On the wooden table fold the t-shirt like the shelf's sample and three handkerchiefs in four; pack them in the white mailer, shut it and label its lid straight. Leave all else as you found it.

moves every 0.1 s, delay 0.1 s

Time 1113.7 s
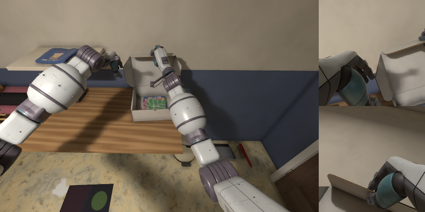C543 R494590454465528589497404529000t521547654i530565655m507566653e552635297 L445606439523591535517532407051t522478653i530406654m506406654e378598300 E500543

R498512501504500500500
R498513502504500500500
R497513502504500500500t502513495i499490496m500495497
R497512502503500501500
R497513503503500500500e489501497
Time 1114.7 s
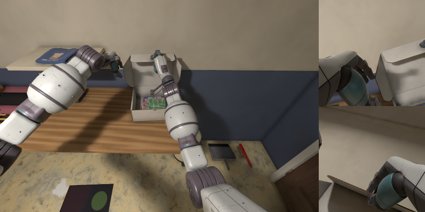C543 R493595454465514593497401514000t520546653i529565655m506568653e541636294 L445606439523591535517532407051t522478653i530406654m506406654e378598300 E500543

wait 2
R498511503t502507498i500495498m500496498
R498513502t499500500i500499500m501500500e504501499
R498513502t500499500i500501500m501500500e505501499
R498511502t500499500m500499500e505501500
R498510502i500499499m500498499e504501500
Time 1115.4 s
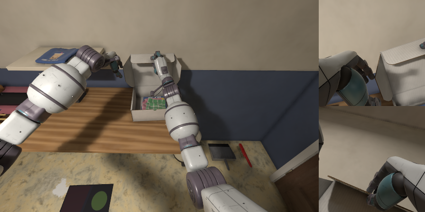C543 R493597454465515593497401515006t520544654i529568656m507572654e542637293 L445606439523591535517532407051t522478653i530406654m506406654e378598300 E500543

R498509501t500499500i500499499m500498499e504501500
R498509501t501496500i500502499m500501498e504500500
R498509501t501491499i500513499m500506498e504500500
R499509502t501489499i500518499m499511498e503500500
R499508502t501489500i501518498m499514499e503500500
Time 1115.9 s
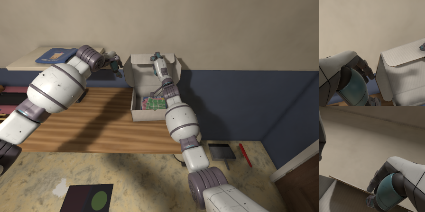C543 R493599453465515593497401515020t521538653i529577655m506580654e544637293 L445606439523591535517532407051t522478653i530406654m506406654e378598300 E500543

R499507501t500490500i501517497m499514499e504500500
R499506500t500490500i501515497m499514499e504500500
R499506500i501512498m500511499e503501500
R499506501i500507500m500506500e503501500
R499506501i500501501m500501500e504500500
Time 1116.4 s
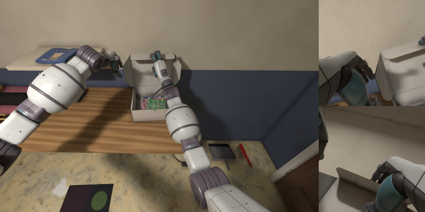C543 R493601453465516592497401516058t521524653i530602651m505603653e545637293 L445606439523591535517532407051t522478653i530406654m506406654e378598300 E500543

R500506500i500497502m500497501e504500500
R500506500i500494502m500494501e504500499
R499508500i500492502m501492502e503501500
R499507501i500491501m501491500e503500500
R499508502i500491500m501491500e503500501
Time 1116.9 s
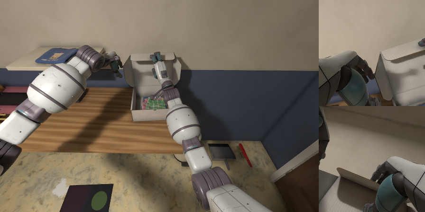C543 R493603453465516592497401516058t521523653i530600654m505602655e547637293 L445606439523591535517532407051t522478653i530406654m506406654e378598300 E500543

R499508502i500492500m500492499e504499501
R499510501m500492499e504500500
R499509501i500495500e503500500
R499510502m500493499e503500500
R499510502e502500501
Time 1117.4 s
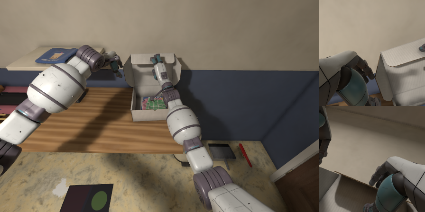C543 R493605453465515593497401515051t521523653i530592655m506598655e549637293 L445606439523591535517532407051t522478653i530406654m506406654e378598300 E500543

R499510502m500492499
R499511502i499499500
R500510502i500501501m501491499
R500509502i500503500
R500509502m500491499
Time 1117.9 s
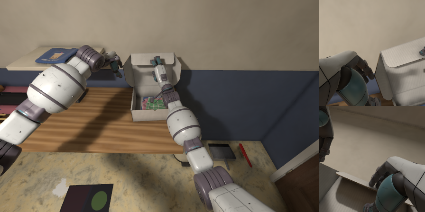C543 R493608453465515593497401515050t521523653i530591655m506596655e549637293 L445606439523591535517532407051t522478653i530406654m506406654e378598300 E500543

R500510502m500492498
R499509502
Rm500495498
Rm500496499
R500503501m499498499
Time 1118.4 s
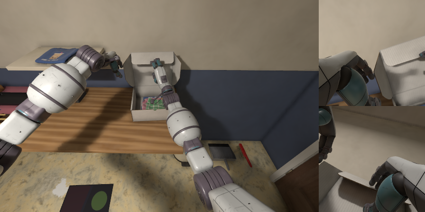C543 R493611453465515592497401515049t521523653i530593654m506592654e549637293 L445606439523591535517532407051t522478653i530406654m506406654e378598300 E500543

hold
R500502501m499499499
R500499501m500499500
R500495500m500499500
R500491498m500500501
R500487497
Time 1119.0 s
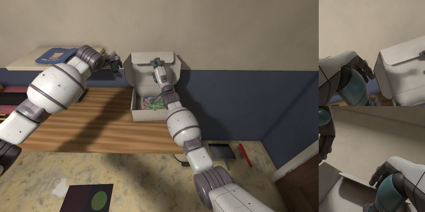C543 R493609453465516592497401516050t521523653i530593654m506593654e549638293 L445606439523591535517532407051t522478653i530406654m506406654e378598300 E500543

R500485497
R500484497m500500499
R500485498
R500485498
R500485499
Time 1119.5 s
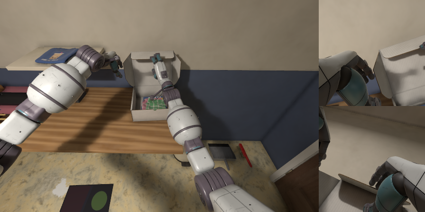C543 R493601452465516592497401516051t521523653i530593654m505595654e550638293 L445606439523591535517532407051t522478653i530406654m506406654e378598300 E500543

R500485498
R500484498m501500500
R500485498
R500488499m501500501
R500491499
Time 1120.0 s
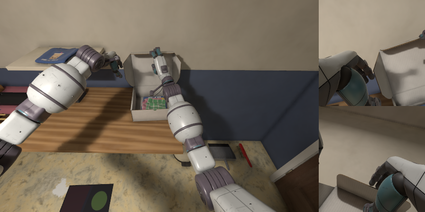C543 R493593451465516592497401516051t521523653i530593654m506595654e550637293 L445606439523591535517532407051t522478653i530406654m506406654e378598300 E500543

Rm499500500
hold
R500501500m499499500
Rm500499500
hold
R502500495498500500500
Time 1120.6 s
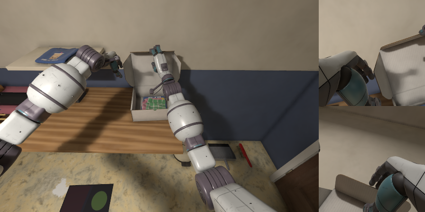C543 R493591450465516592497401516050t521523653i530593654m506595654e550637293 L445606439523591535517532407051t522478653i530406654m506406654e378598299 E500543

R505499489496500500500
R508496482494500500500m500499500
R510494477493500500500
R511495475493500500500
R513496477492499500500
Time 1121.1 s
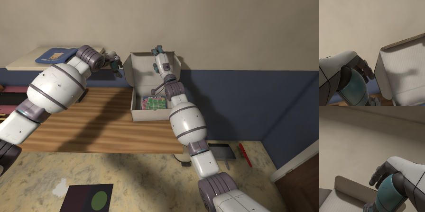C543 R496590442465525590497403525050t521523653i530593654m506594654e554643286 L445606439523591535517532407051t522478653i530406654m506406654e378598299 E500543

R516497484490499500500
R519498491489499500500
R523501496487500500500
R525501499486500500500
R525500500486499500500
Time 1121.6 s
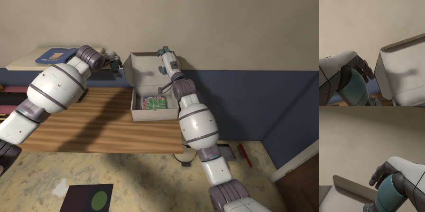C543 R506590435465542584497410544050t521523653i530593654m506593654e565643285 L445606439523591535517532407051t522478653i530406654m506406654e378598299 E500543

R525500500486499499500e535486511
R525500500486499499500e535485512
R526501501485499499500e531484512
R525502501485499500500e528484512
R524500501486500500500e526483512
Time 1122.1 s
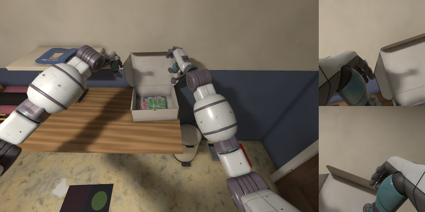C543 R519592435464562569495424565050t521523653i530593654m506593654e581635291 L445606439523591535517532407051t522478653i530406654m506406654e378598299 E500543

R524501501486500499500e524483512
R525503502486499499500e521482512
R524503506487499500500e518482512
R524506510489500500500
R523509514490500499500
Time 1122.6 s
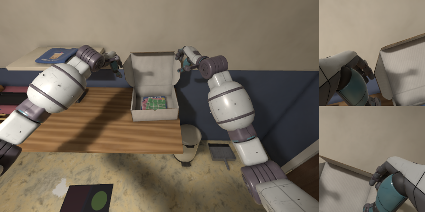C543 R532594436463577552495442581050t521523653i530593654m506593654e591627297 L445606439523591535517532407051t522478653i530406654m506406654e378598300 E500543

R522510515491499499500
R521509515491499500500
R522510515491500500500
R522509515491500500500
R521509515491500499500
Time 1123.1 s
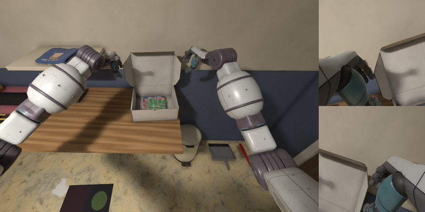C543 R543599443463585539493456590050t521523653i530593654m506593654e596618303 L445606439523591535517532407051t522478653i530406654m506406654e378598299 E500543

R519510516491500499500
R515509517492500500500
R505508519495500500500
R494507520
R489506517
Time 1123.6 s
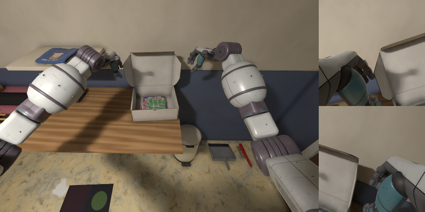C543 R550604452463589527493468595050t521523653i530593654m506593654e594609311 L445606439523591535517532407051t522478653i530406654m506406654e378598299 E500543

R491504512
R496502506
hold
hold
R500500500
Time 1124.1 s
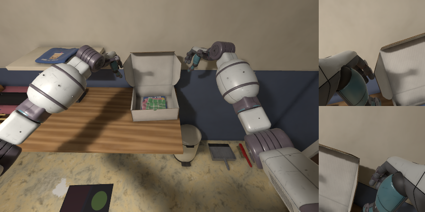C543 R547605456464589527493468595050t521523653i530593654m506593654e591608313 L445606439523591535517532407051t522478653i530406654m506406654e378598299 E500543

hold
R498500500 L500500502
R497500500500501500500 L500500504
R495500500500502500500 L501500507500501499500
R493500500500502500500 L501500509
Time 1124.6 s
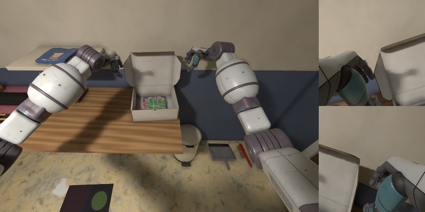C543 R546605456464589528494468595050t521523653i530593654m506593654e590608313 L445606440523591535517532407051t522478653i530406654m506406654e379597300 E500543

R493500501500502500500 L501499510500501499500i500501501
R493500501500502500500 L501499510500501499500
R493500501500502500500 L501500510500501499500
R493500500500502499500 L501499510501501499500
R493500500500502499500 L500499510501501499500
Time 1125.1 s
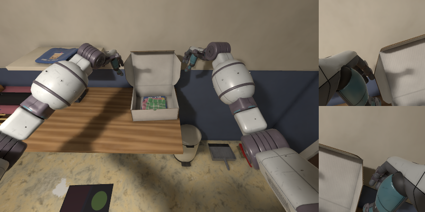C543 R542605457465589529497468595050t521523653i530593654m506593654e588609313 L445606445526590534516531406050t522478653i530407655m506406654e382596303 E500543

R492500500500502500500 L500499510
R492500500500502500500 L500500510500501499500
R493500500500502500500 L501500510500501499500
R494500500500502500500 L500500509500501499500
R493500500500502500500 L501499508501501499500
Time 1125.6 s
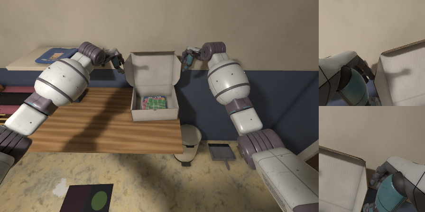C543 R539605457467589530500468595050t521523653i530593654m506593654e585610314 L446606450528590534514531406050t522478653i530407655m506406654e385595306 E500543

R493500498500500500500 L503499503501502499500
R493500497500498500500 L505499499500503499500
R494500496500497500500 L506500496500503500500
R494500496500497500500 L508500495500503500500
R494500495500497500500 L508501494500503500500
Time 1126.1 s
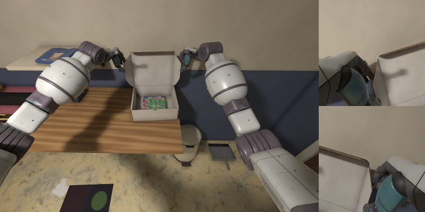C543 R535605455466589530499468595050t521523653i530593654m506593654e585611313 L448605451530589533511532406050t522478653i530407655m506406654e385595307 E500543

R493500496500497500500 L508500494i500499499
R493500496500497500500 L508500495500502500500e498498499
R493500496 L509500496500503500500
R492500495500498500500 L509500496
R492502495499498500500 L510502496500502500500
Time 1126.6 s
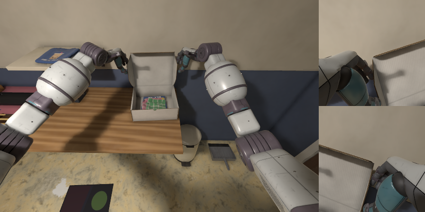C543 R532605453465589528495468595050t521523653i530593654m506593654e584612313 L452605448532589532506532405051t522478653i530407654m506406654e385595306 E500543

R493501497500498500500 L508501497500502500500
R495500498500498500500 L506500498
Li500500501
L501500500500501500500
hold
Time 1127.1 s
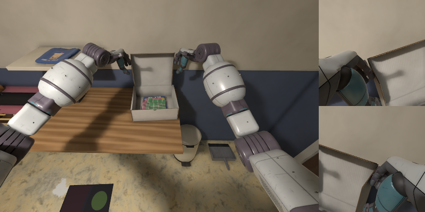C543 R529606452464589527492468595050t521523653i530593654m506593654e584612313 L455606447532589532505532405051t522478653i529407655m506406654e385596306 E500543

hold
R500501498 L501501498i501500500
R500502496 L501502496
R500503493 L501503493
R500503492i501500501 L501504492
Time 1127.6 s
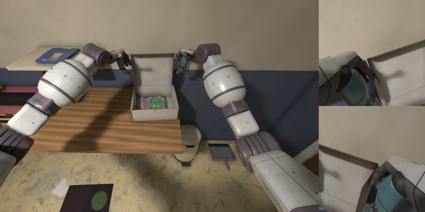C543 R530606451464589527492468595050t521523653i530593654m506593654e585613312 L455606446532589532504532405051t522478653i530407655m506406654e384596305 E500543

R500504491 L501504491
R500505490 L501505490
R500505490 L502505490
R500505491 L502504491i500501499
R500504491 L501504491499500500500
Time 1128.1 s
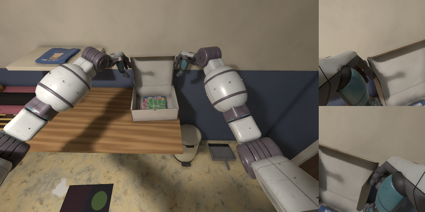C543 R530608446464589527492468594050t521523653i530593655m506593654e586616309 L456608441532589532504532405051t522478653i530406655m506406654e382598302 E500543

R500505491i500500499 L501505491
R500505491499500501500 L501505491
R500506491 L501505492499500500500
R500505492499499500500 L501505492
R500505492 L501506491i500500501
